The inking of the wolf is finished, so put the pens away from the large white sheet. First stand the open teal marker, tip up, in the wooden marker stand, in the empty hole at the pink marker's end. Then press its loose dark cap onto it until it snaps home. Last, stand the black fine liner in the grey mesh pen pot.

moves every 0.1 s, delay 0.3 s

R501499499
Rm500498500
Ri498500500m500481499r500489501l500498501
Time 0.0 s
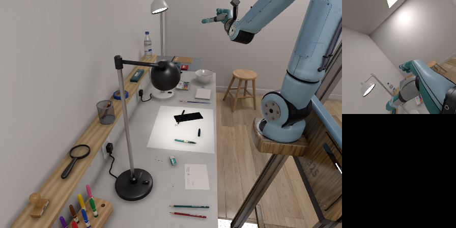C533 R544549526427510567564478573096t515488623i521606624m504606625r487607622l472604602e599495406

Ri496500500m500456485r500458494l502476507
Ri495500500m502445462r502437467l506446496
Rm502460457r503450448l507440468
Ri498500500m502483470l505463455
Rl501490465
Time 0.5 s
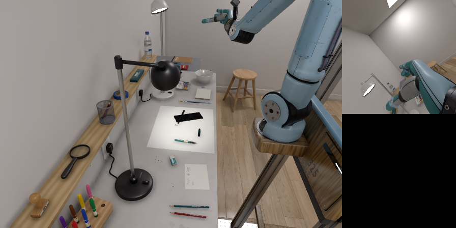C533 R544549526427510567564478573085t515488623i518605624m504571617r487576620l473588608e599495405

Rm500499494l500500486
Ri499500500m500500495r500501495l500501494
R497502500501498498500t500503501i500496501
R491506501504495495500t500507501i500493501
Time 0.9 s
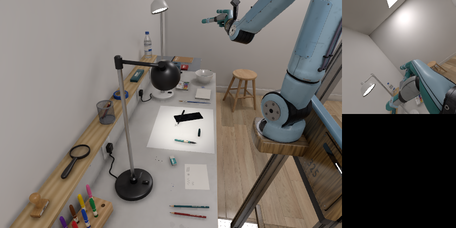C533 R544549526427510567564478573071t515488623i515605624m506543579r490539571l478539564e599495405

R485511502506491491500t500510501i500491501
R480515502508488487500t500511500i500490500
R478517501510486485500t500509499i500490496
R478519500511485483500t500509494i500490491
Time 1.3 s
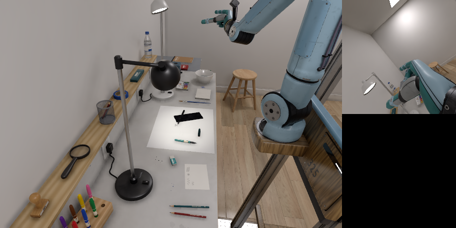C533 R542551526425511566562474575063t515493624i515599625m506543574r490540566l479539560e598495407

R479519500511485483500t500510488i500491487
R480520499511485483500t501511484i501491487
R481520498512485483500t501509488i501491492
R482520497512485482500t500509493i501491496
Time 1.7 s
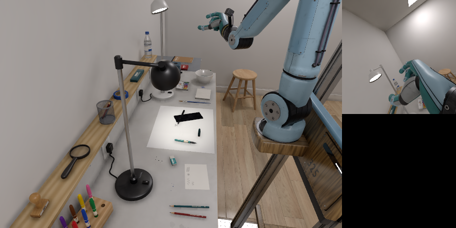C533 R535556526419518555544457579042t515506621i515584619m506543574r490540566l479539560e594494416

R483521497512486482500t500510498i501490499
R483521496512486482500t501507500i501495500
R484521495512486483500t501507500i501495500
R485522494513486483500t500500499i501496498r500500499l500500499
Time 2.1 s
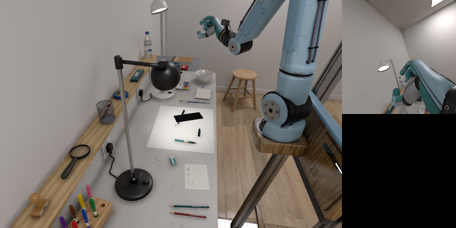C533 R528563526415528545521441578024t516519607i517573608m506543574r490540566l479539560e590495425

R487523494513487483500t500509496i502487494m500500497r500500497l500500498
R488523493513487483500t500498500i499500500m500501500r499500500l501500500
R488524492513487483500t500501501i499503502m500500501r500500501
R489524491514486483500l500500501
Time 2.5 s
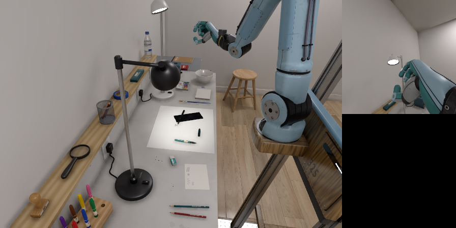C533 R523571524415539536497429570014t517526606i518565607m506543574r490540566l478539559e587496434

R490526490514486483500
R491527489514486484500
R492527488514486484500
R493529488514485485500
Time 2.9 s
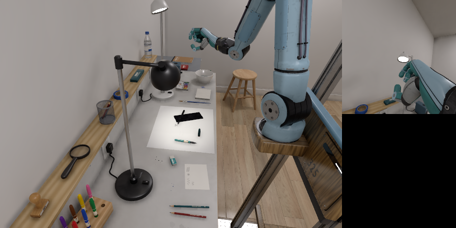C533 R519579522419550531474422557012t517528606i517566607m506543574r490540566l479539559e584498441

R494530487514485485500
R495532486514484485500
R496532484514484486500
R497534484514483486500
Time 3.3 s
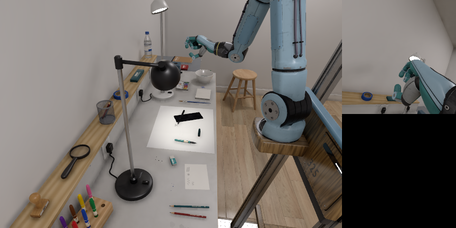C533 R517589518424559527452421538012t517528606i517566607m506543574r490540566l478539559e582500447

R498536483514482487500
R498537483513482488500
R498539483512481488500
R499540483512481488500
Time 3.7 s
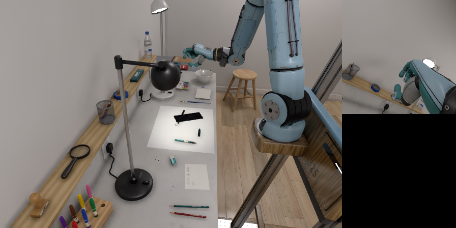C533 R515600513430567524435426516012t517528606i517566607m506543574r490540566l478539559e579503454

R500542482512480489500e489517527
R501543482512480489500
R502544482512480490500
R503545482512479491500
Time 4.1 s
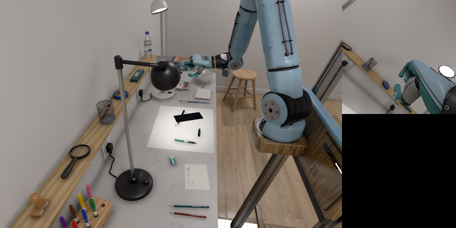C533 R515613508435573520425435492012t517528606i517566607m506543574r490540566l478539559e575507461

R504545482512479491500
R505545483513479491500
R507545483514480492500
R508544484514480493500
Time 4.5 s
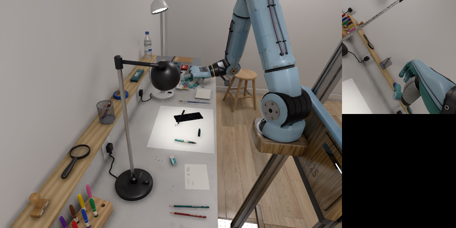C533 R516628502439577516423446466012t517528606i517566607m506543574r490540566l478539559e571513470

R509544484514480494500
R508544485514479494500
R508543485514479495500
R508543486514479495500
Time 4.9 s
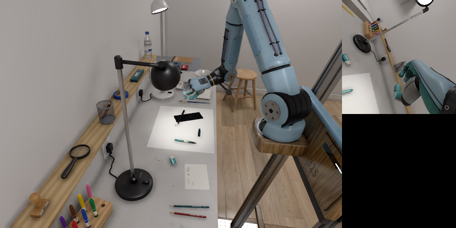C533 R518643497442580515429459442012t517528606i517566607m506543574r490540566l478539559e565520478

R508543487514479495500
R507544488514479495500
R506546489514479496500
R505547489513479496500
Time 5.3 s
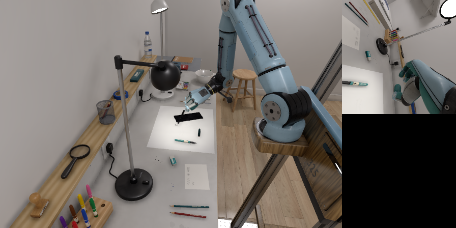C533 R520657493443581514443474422012t517528606i517566607m506543574r490540566l478539559e559528484

R503550490512479495500
R501551492511481495500
R499549494508486496500
R498542496505492498500
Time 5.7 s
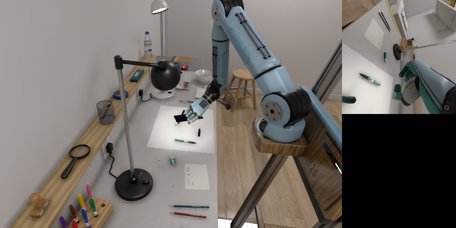C533 R522672490444582513462489408012t517528606i517566607m506543574r490540566l478539559e552537489

R498530498
R499517498
hold
hold
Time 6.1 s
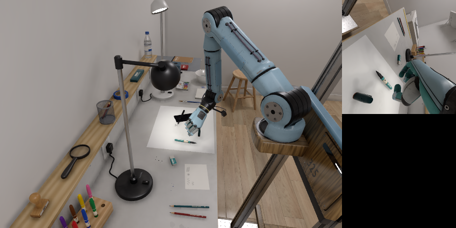C533 R521687488445583512476498403012t517528606i517566607m506543574r490540566l478539559e544549493

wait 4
R501498499
hold
hold
hold
R498511498
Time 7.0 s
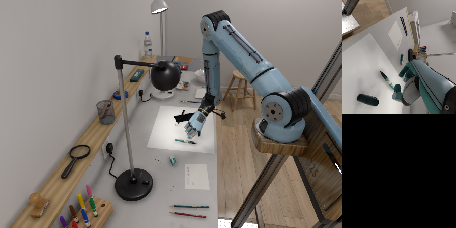C533 R521690488445583512476498403012t517528606i517566607m506543574r490540566l478539559e543553494

R496522497
R495529497
R496528498
R497523499500500500500
R498516499
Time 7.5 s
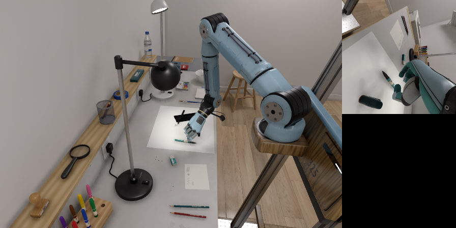C533 R520694487445583512476498403012t517528606i517566607m506543574r490540566l478539559e542555495

R499509499
hold
hold
hold
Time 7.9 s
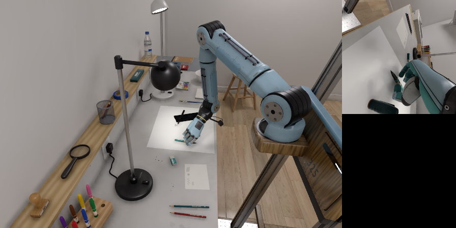C533 R519702487445583512476498403012t517528606i517566607m506543574r490540566l478539559e540563498

hold
Rt501503500i501497500
Rt501505500i501495500
hold
Ri500495500
Ri500495500
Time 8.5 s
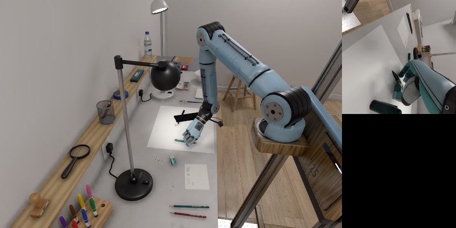C533 R519702487445583512476498403009t517529606i518564608m506543574r490540566l478539559e540564498

Rt500502500i500495500
Rt500502500i501495500
Rt500501500i500499500
Rt500501499i500498499m500500499r500500499
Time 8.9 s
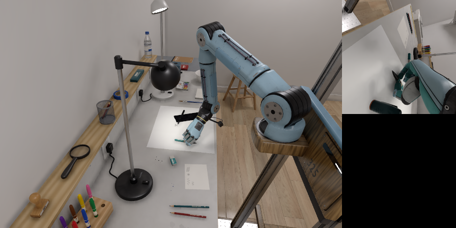C533 R519702487445583512476498403003t518533606i518558608m506543574r490540566l478539559e540564498

Rt501503497i501496497m500500497r500500497l501500498
Rt501505497i501495497
Ri501495497m500500497r500500497l501500497
Rt500506497i501493497m500500497r500500497
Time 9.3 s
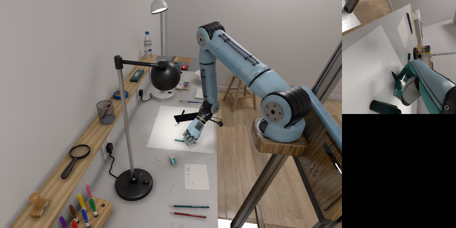C533 R519702487445583512476498403001t518534606i518557608m506543574r490540566l478539559e540564498

Rt500504498i501495498m500500497r500500497l501500498
Rt500503499i501497499m500500497r500500497l500500498
Rm500500497r500501498l500500498
Ri500497498m500501498l500501499
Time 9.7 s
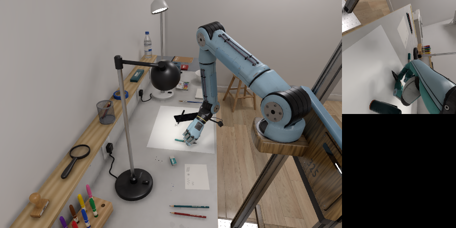C533 R519702487445583512476498403001t518534606i519557608m506543569r490540562l479539556e540564498

Rr499502499l500501499
hold
R501497499
R501493499
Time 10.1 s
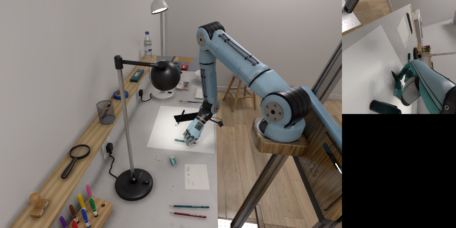C533 R519702487445583512476498403001t518534606i519557608m506544566r490541559l479540554e540564498

R501484499
R500474499
R498467492496501500500
R493465480489504500500
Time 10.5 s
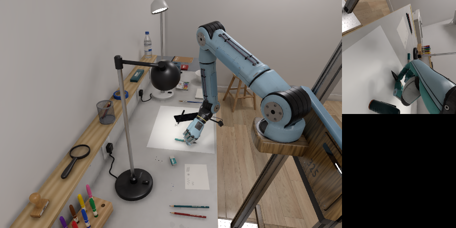C533 R519701487445583512476498403001t518534606i518557608m506544566r490542559l479540554e540564498

R490468469483507499500
R487473461479508499500
R486478458477508500500e503498501
R486481457476509500500
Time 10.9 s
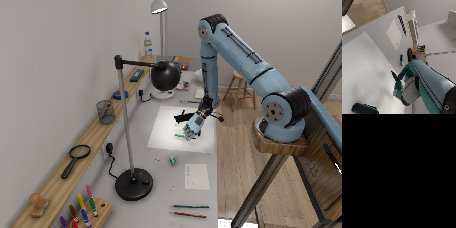C533 R518692484446584508474492404001t518534606i518557608m506544566r490542559l479540554e541556495

R486483457476509501500i501496498
R486484456476509501500
R486485456476509501500
R485485456477509501500
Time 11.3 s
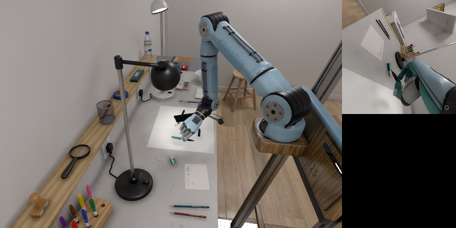C533 R514685470446584492465469412001t518534606i518557608m506544566r490542559l479540554e542554494

R485486455477509500500
R484486453476509500500
R482486452476508500500
R480487450476508500500
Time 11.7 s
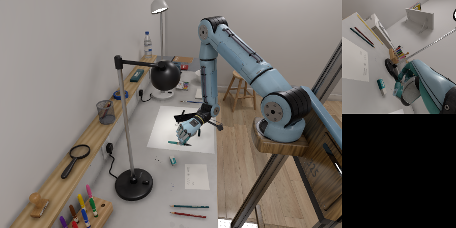C533 R509680456444580476457448426001t518534606i519557608m506544566r490542559l479540554e541558496

R477487448476507500500
R475488445476507500500
R472489444476508499500
R469490442476509498500
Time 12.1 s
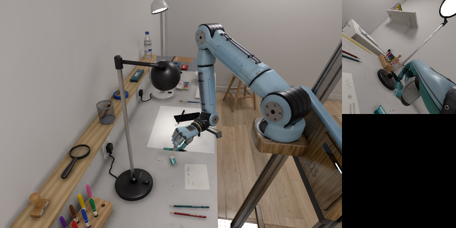C533 R502676440442572461451431447001t518534606i519557608m506544566r490542559l479540554e539564498

R466492443477510497500
R464494445478511496500t500504498i500495498m500500499r500501499l500501499
R464496448479512495500t500505498m500500498r500501498l500501498
R464497452480514494500t500506497i501494497
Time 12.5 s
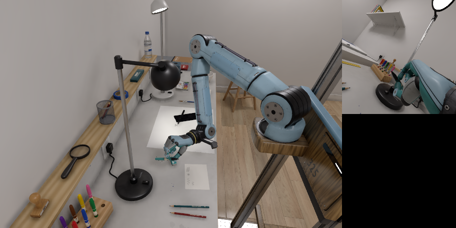C533 R493672422439560449446421471001t518534606i519557608m506544566r490542559l479540554e533576498

R465497457481515493500m500501498r500501498
R466495462483516492500i501493496l500500499
R468493466484516491500
R469489470484516490500
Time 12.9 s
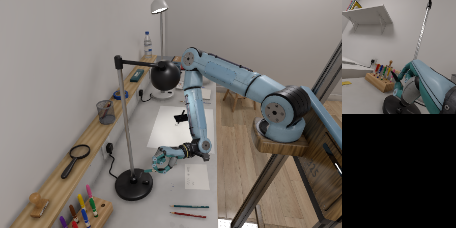C533 R481671405435552444439421498001t518534607i518556608m506544564r490543557l478541552e525590494

R470487474484516489500
R470484477484516489500
R471482480485516488500
R472480482485516488500
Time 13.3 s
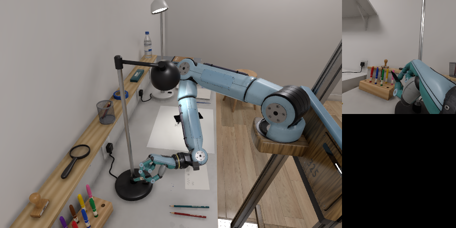C533 R470669395431548447433429523002t518534607i518556608m506545563r490543556l478541551e519601490

R474478485485516487500
R475478486485516487500t501504498i501496497e491513489
R475476488485516487500t501503499i501497498m500499501r500499501l501500501e492513489
R475476489485515487500t500503499m500499502r500499502l501500502e492511488
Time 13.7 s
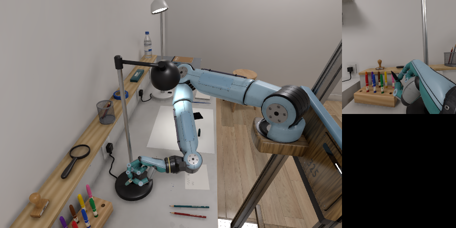C533 R460663389428549451431444546002t518534607i518556608m506545563r490543556l478541551e515607485

R475474491485515487500m500499503r500499502l501499502
R475474492484514487500r500499502
R475472492484514487500
R475471493484514487500
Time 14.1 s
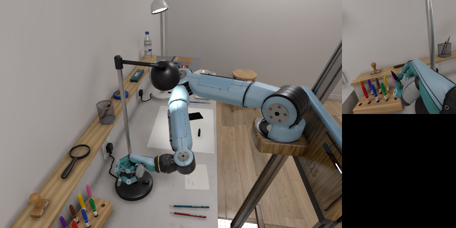C533 R452656385427552455434464565001t518534607i519556608m506544565r490542558l478541552e512611482

R475468494485512487500
R473466495486511489500e491498489
R473465496490508492500e492495491
R475468497494505495500i500496498e493490493
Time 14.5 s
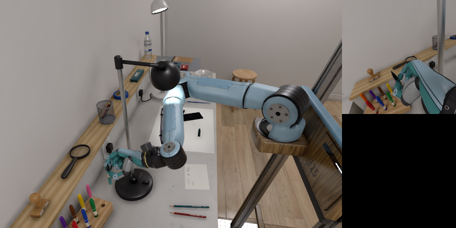C533 R443648383428554457441486580001t518534607i519556608m506544566r490541559l479540553e510612477

R482475498t500504498
R490484498m500500499r500501499
R496492499
hold
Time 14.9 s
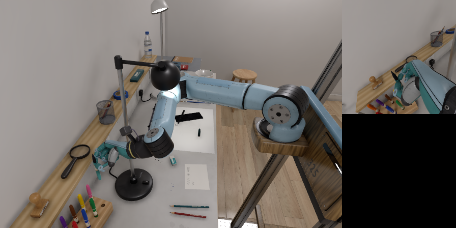C533 R435638382430556457448500585001t518534607i519556608m506544566r490541559l479540553e507610474

hold
Rm500500501r500500501
hold
R501507500
R501522500499500501500
